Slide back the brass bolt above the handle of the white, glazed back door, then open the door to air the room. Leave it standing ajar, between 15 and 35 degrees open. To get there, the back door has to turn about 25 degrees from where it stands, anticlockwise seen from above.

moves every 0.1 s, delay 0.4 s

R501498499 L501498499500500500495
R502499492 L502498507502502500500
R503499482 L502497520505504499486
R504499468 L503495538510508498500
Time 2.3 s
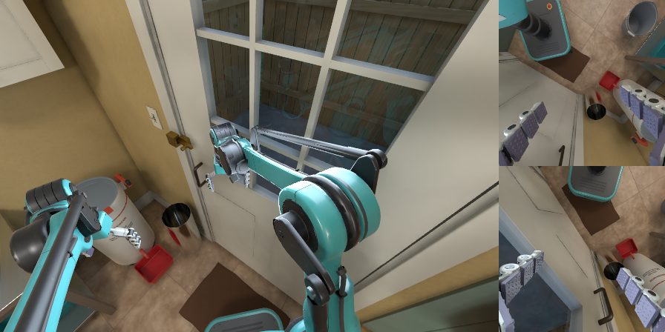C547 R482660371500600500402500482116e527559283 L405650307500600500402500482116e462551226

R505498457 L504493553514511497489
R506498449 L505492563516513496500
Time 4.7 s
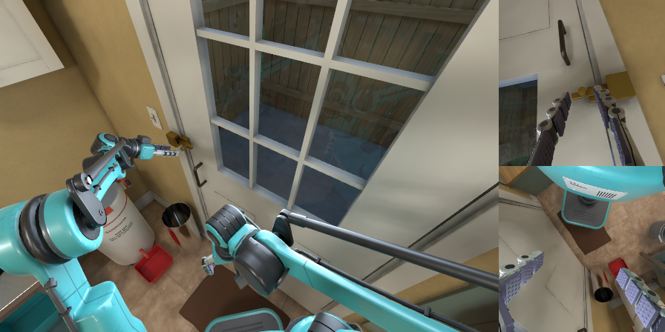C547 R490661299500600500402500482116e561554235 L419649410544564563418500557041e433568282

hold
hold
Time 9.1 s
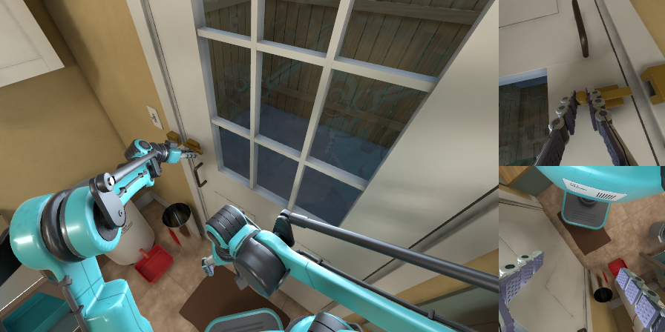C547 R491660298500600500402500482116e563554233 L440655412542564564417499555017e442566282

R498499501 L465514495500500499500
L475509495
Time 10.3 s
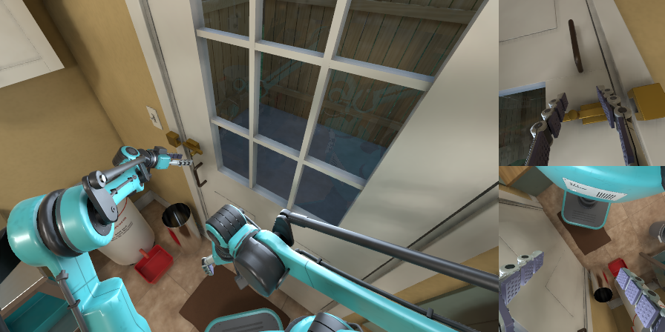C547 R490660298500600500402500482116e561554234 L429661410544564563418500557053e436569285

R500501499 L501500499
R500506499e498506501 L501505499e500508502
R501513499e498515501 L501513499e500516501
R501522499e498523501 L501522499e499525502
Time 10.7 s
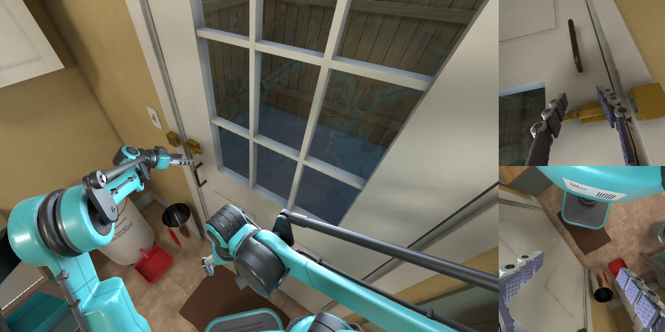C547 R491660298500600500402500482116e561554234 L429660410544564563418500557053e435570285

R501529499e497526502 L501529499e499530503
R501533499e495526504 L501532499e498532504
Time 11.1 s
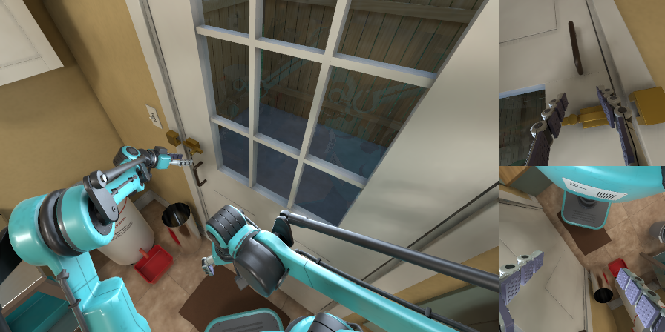C547 R490660298500600500402500482116e561554235 L429661410544564563418500557053e435570286

R501526499e499527501 L500526499e499529502
R501525499e499527500 L501525499e500528501
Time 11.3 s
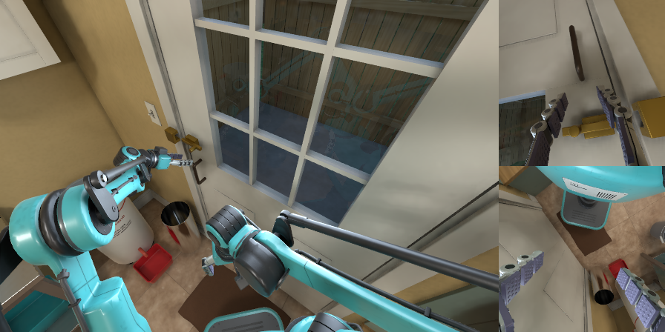C547 R490661298500600500402500482116e561553235 L430662410544564563418500557053e435570286

R501525499e499527501 L501525499e500528502
R501525499e499527501 L501525499e500528501
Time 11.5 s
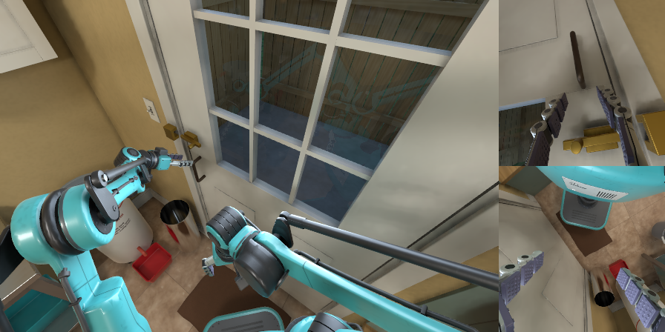C547 R490662298500600500402500482116e560553235 L429662410544564563418500557053e435570286

R501525499e499527500 L501525499e500528501
R501522499e501527499 L501522499e500527500
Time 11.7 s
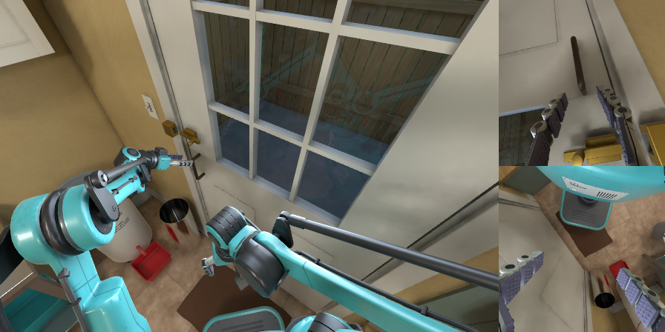C547 R490662298500600500402500482116e560553235 L429662410544564563418500557053e435570286

R500516499e502525498 L501515499e501523498
hold
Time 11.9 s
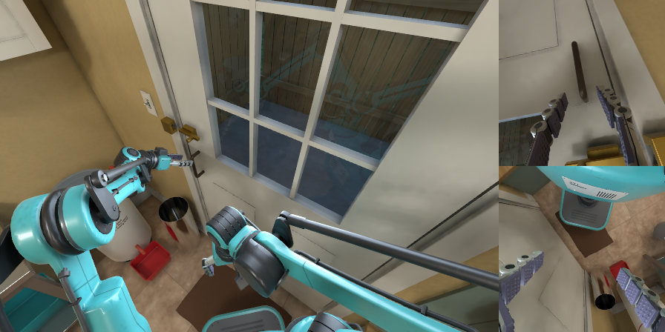C547 R490662298500600500402500482116e560553235 L429662410544564563418500557053e435570286

hold
hold
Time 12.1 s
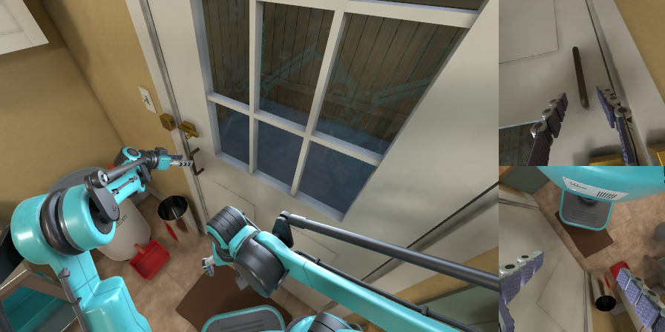C547 R491662298500600500402500482116e560553235 L429662410544564563418500557053e435570286

hold
hold
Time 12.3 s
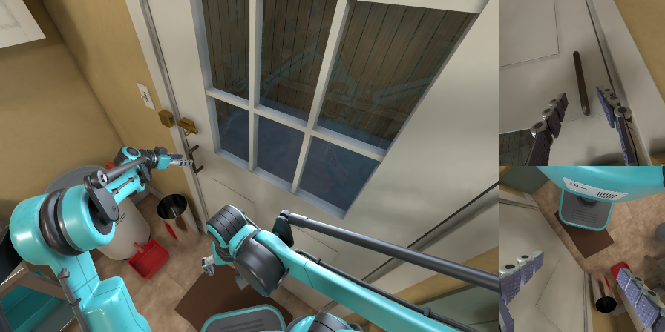C547 R490660298500600500402500482116e561554234 L429661410544564563418500557053e436570285

L505507506500500500497
L511514513500500500493
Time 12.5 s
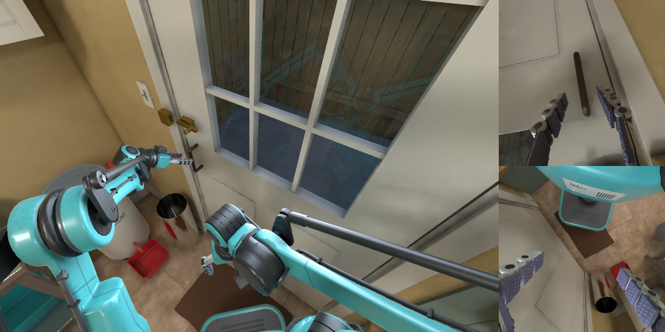C547 R490660298500600500402500482116e561554234 L429660410544564563418500557053e436569285

L516522521
L519525525500500500492
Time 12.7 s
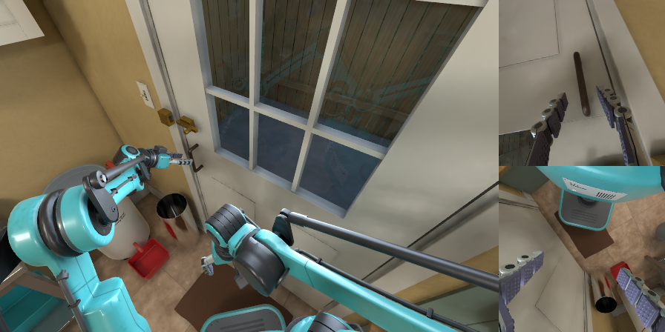C547 R490660298500600500402500482116e561554234 L429660410544564563418500557053e436569285

L517523523
L514518518500500500460
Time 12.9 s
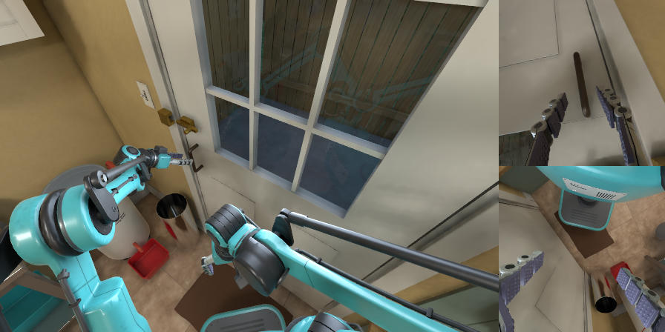C547 R490660299500600500402500482116e561554235 L431662412544564563418500557051e436571287

L508510510500500501460
L504505504500500501468
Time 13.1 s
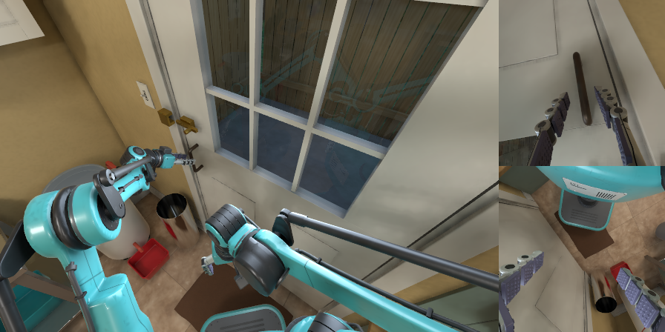C547 R490660298500600500402500482116e561554234 L433666416544564563418500557044e436574291

hold
hold
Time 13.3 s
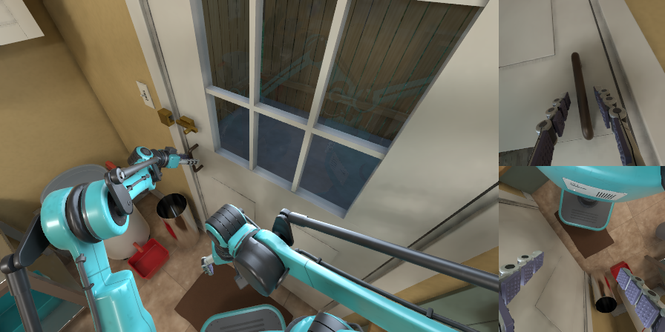C547 R490660298500600500402500482116e561554234 L436670419544564563418501557032e436577294

hold
hold
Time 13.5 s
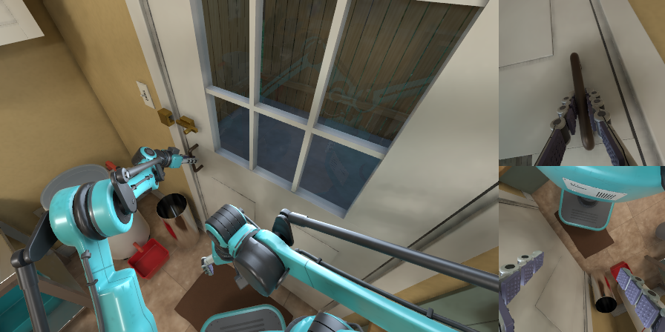C547 R490660298500600500402500482116e561554235 L436671420543564563418500557015e436578296

hold
L498501494500499500500
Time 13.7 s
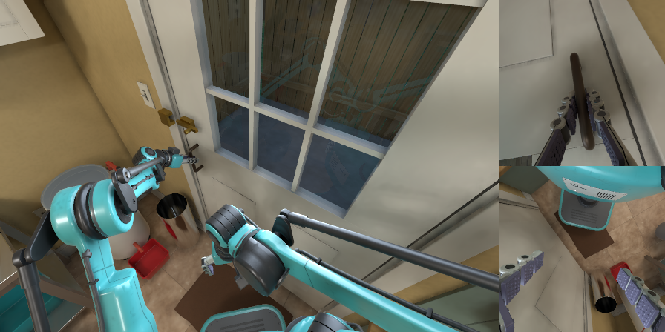C547 R490660299500600500402500482116e561554235 L436671421543564563418500557015e436578296

L494500486500498500500
L487500474500496500500
L480500463500495500500
L474500450500493500500
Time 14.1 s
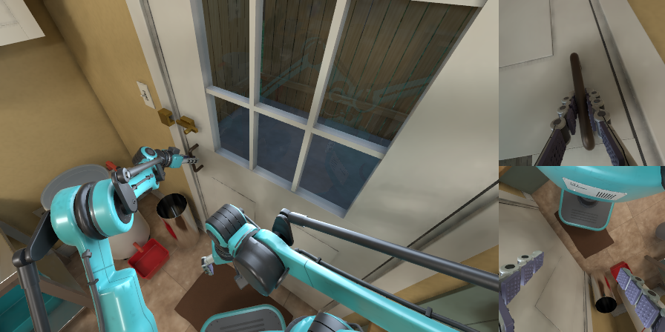C547 R490660299500600500402500482116e561554235 L436671421543564563418500557015e436578296

R500498497 L470500440499492500500
L469500434499491500500
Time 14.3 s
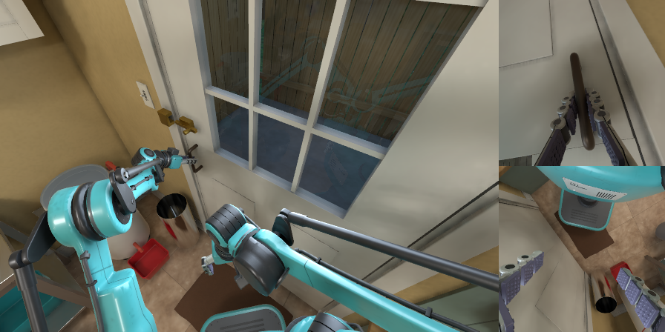C547 R490660298500600500402500482116e561554234 L435671418542564564417500555015e436576293

L470500433499491500500
L473500434499491500500
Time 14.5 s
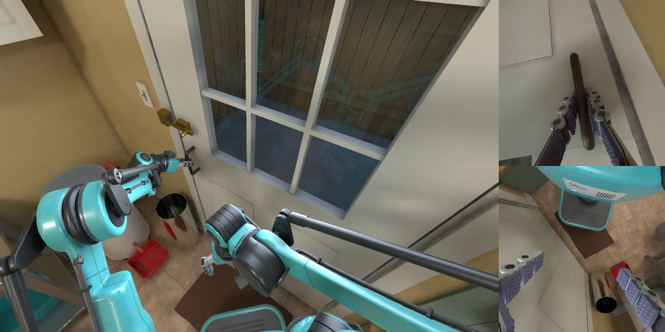C547 R490660298500600500402500482116e561554234 L431671411540564566415500552015e435573289

L475500434499491500500
L477500433500491500500
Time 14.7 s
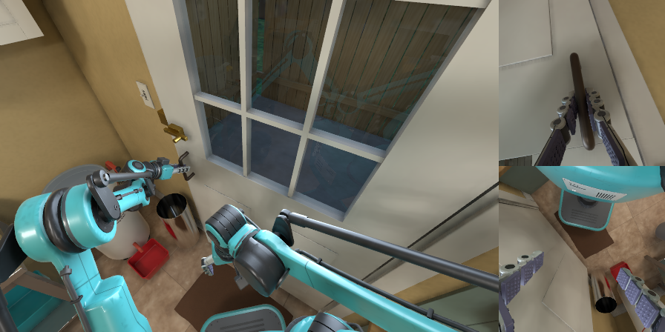C547 R490660298500600500402500482116e562554234 L426671401536564568412500547015e435569284

R501499499 L478500432500490500500
L480500430500490500500
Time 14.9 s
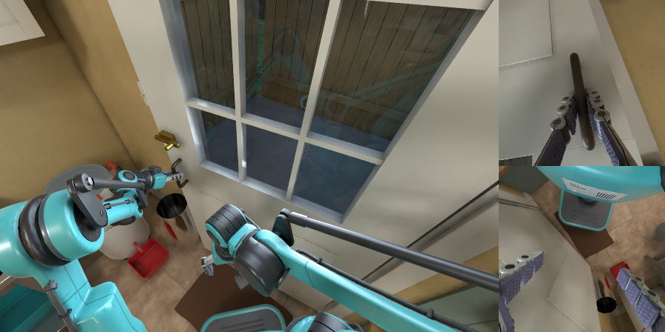C547 R490660299500600500402500482116e561554235 L421671391533564570410500543015e434565279

L482500430499490500500
L485500431499491500500
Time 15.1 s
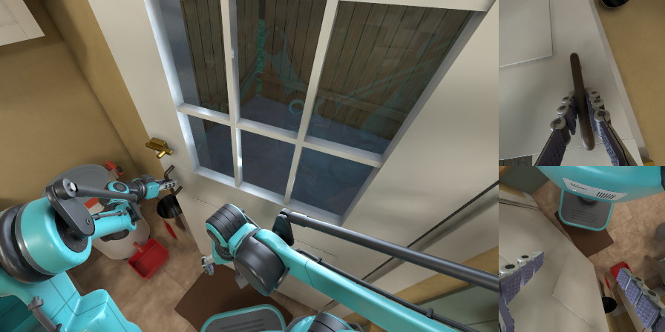C547 R491660299500600500402500482116e561554234 L417671380529564571407500538015e434562273

L487500433499491500500
L490500439500492500500
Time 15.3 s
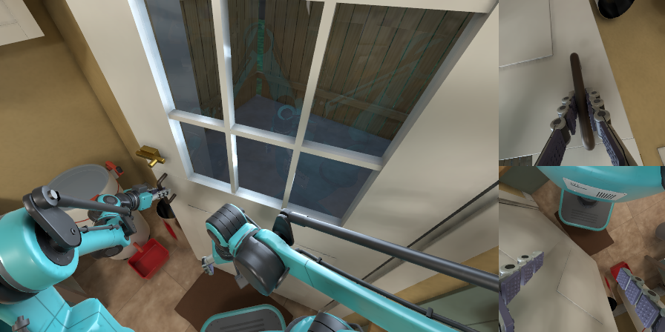C547 R491660299500600500402500482116e561554235 L413671369525564573405500533015e435559267

L493500446500493500500
L496500459500494500500
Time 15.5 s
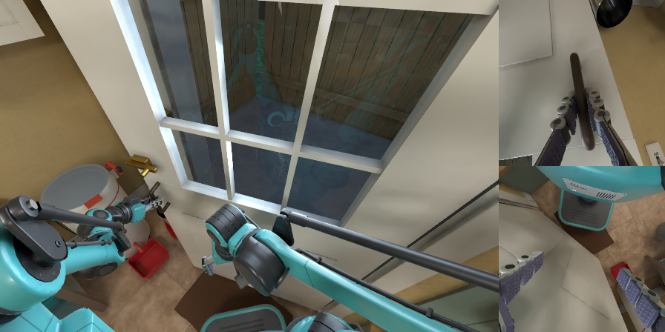C547 R491660299500600500402500482116e561554235 L410671358521564574404500527015e436557261

L498500470500496500500
L500500484
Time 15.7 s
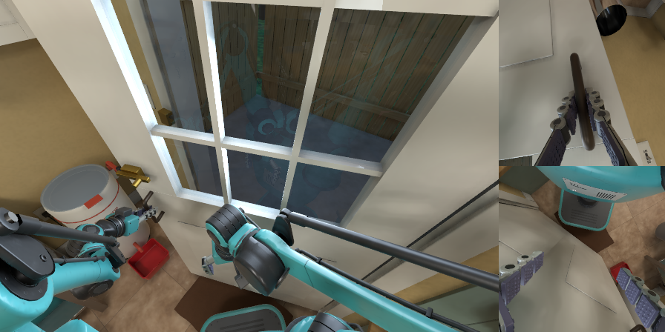C547 R491660299500600500402500482116e561554235 L408671347517564575403500523015e437555256

L502500493500499500500
L502500498
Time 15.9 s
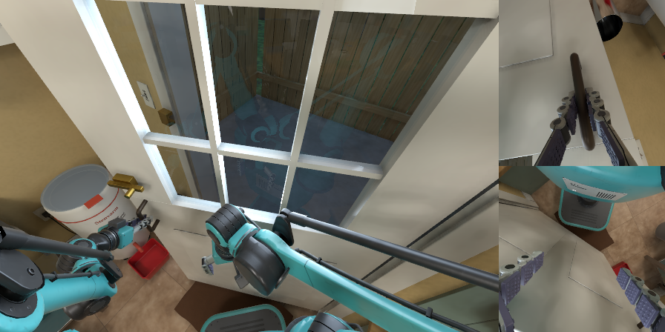C547 R491660299500600500402500482116e561554235 L406671340514564575402500519015e438554253

hold
hold
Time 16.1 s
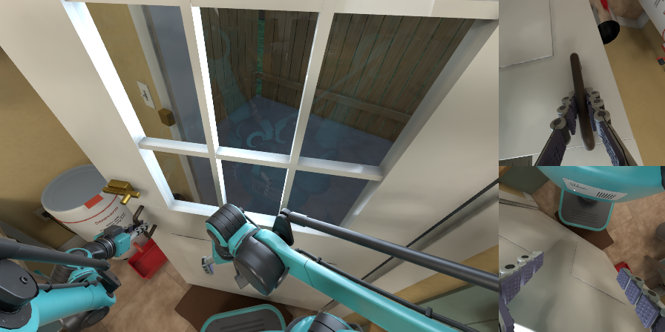C547 R490660299500600500402500482116e561554235 L406671336513564575401500517015e439554251

hold
L502499499500500500537
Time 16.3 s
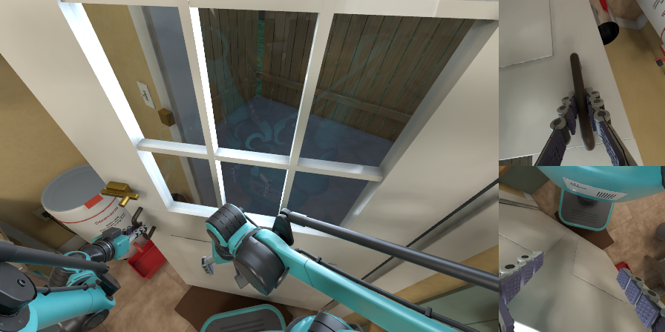C547 R490660299500600500402500482116e561554235 L406671336513564576401500517015e439554251

L502498497500500500540
L500494487500500500540
L497489473500500500540
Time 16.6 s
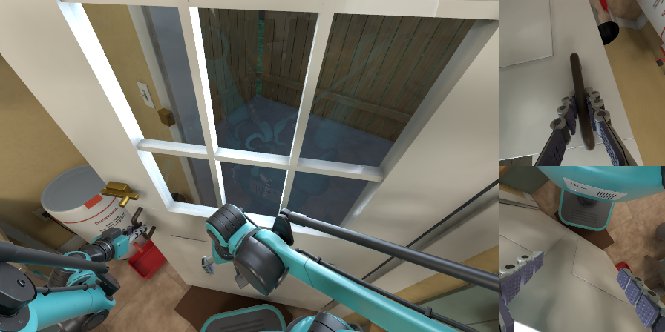C547 R490660299500600500402500482116e561554235 L406671335513564576401500517015e439554251

L494483459500500500540
L493481451500500500540
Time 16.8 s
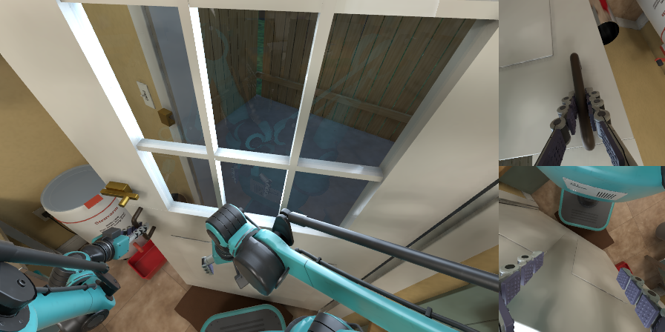C547 R490660299500600500402500482116e561554235 L406671335513564575401500517023e439554250

L494482453500500500540
L495485461500499500529
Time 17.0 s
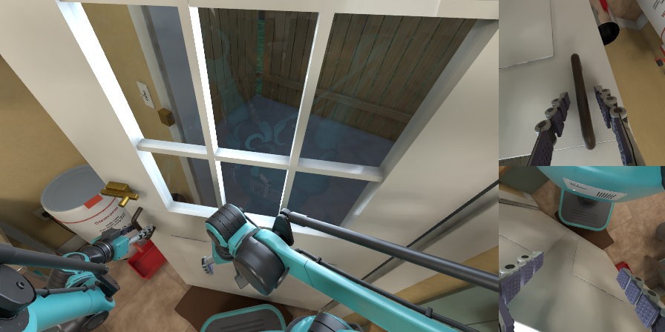C547 R490660299500600500402500482116e561554235 L406670332513564575401500517055e440553248

L497490475
hold
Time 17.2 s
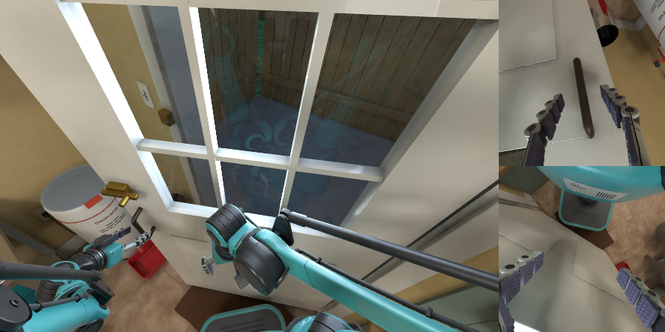C547 R490660299500600500402500482116e561554235 L404667325513564575401500517087e445552243

hold
hold
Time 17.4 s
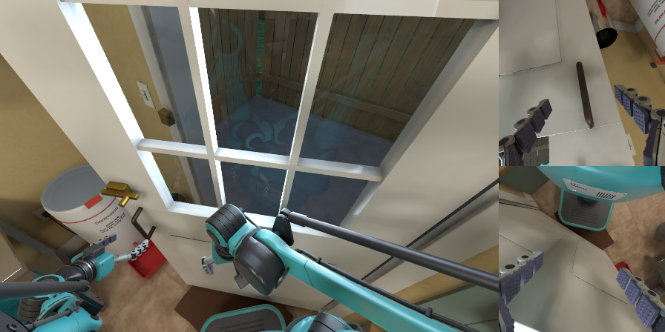C547 R490660299500600500402500482116e561554235 L403665318513564575401500517113e449551239

hold
hold
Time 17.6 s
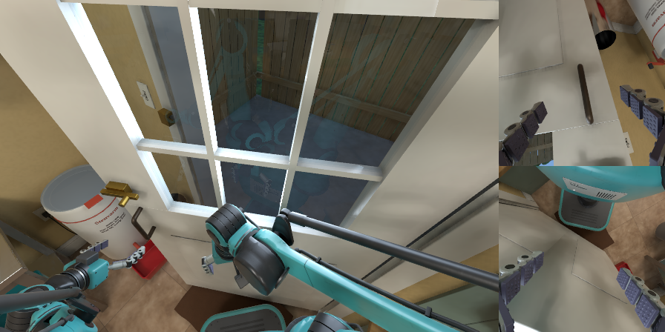C547 R490660299500600500402500482116e561554235 L403664315513564575401500516116e452551237

hold
hold
L500499498
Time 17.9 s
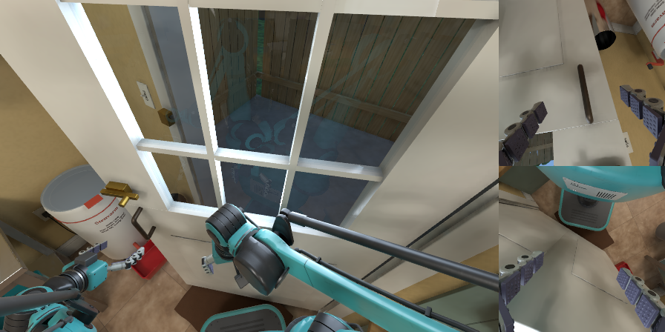C547 R490660299500600500402500482116e561554235 L403664315513564575401500516116e452551237

hold
hold
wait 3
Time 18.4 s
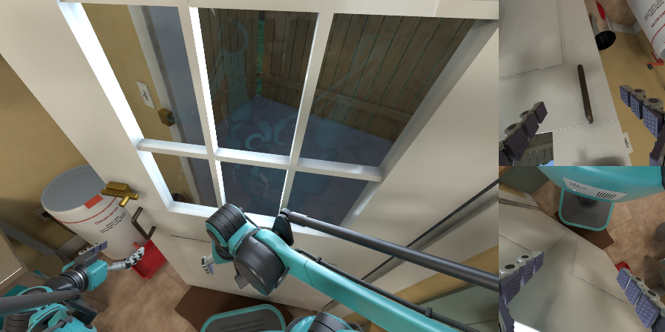C547 R490660299500600500402500482116e561554235 L402664314513564575401500516116e452551237

hold
hold
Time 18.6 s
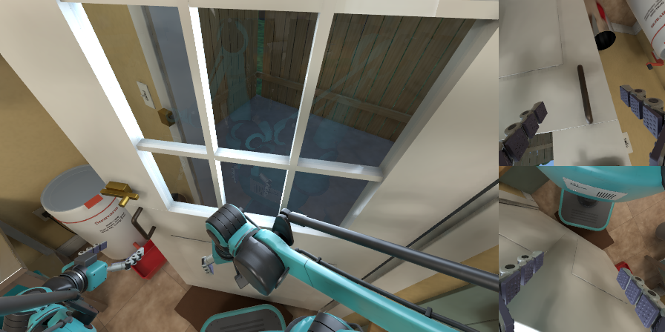C547 R490660299500600500402500482116e561554235 L402664314513564575401500516116e452551237

hold
hold
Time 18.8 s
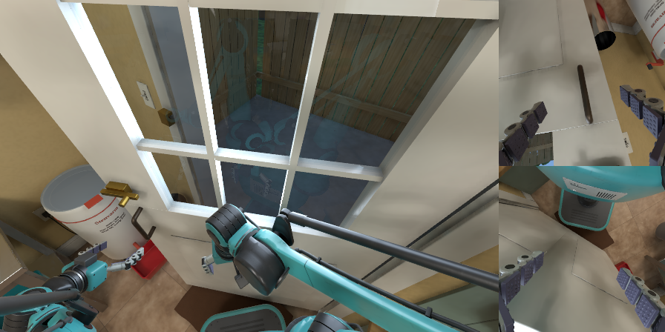C547 R490660299500600500402500482116e561554235 L402664314513564575401500516116e452551237

hold
hold
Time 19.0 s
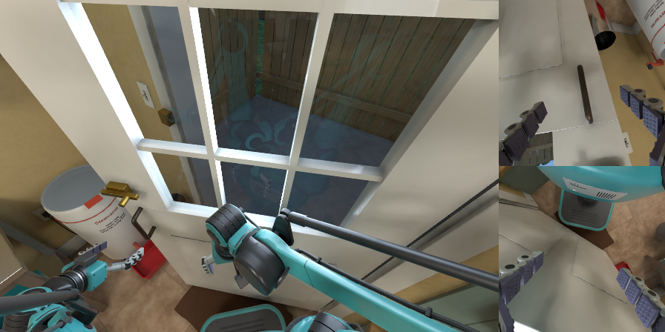C547 R490660299500600500402500482116e561554235 L402664314513564575401500516116e452551237

hold
hold
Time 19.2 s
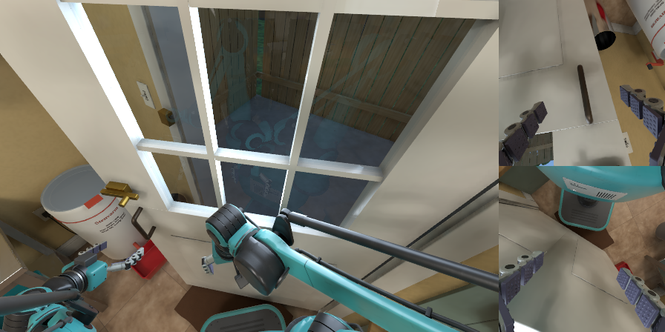C547 R490660299500600500402500482116e561554235 L402664314513564575401500516116e452551237

done
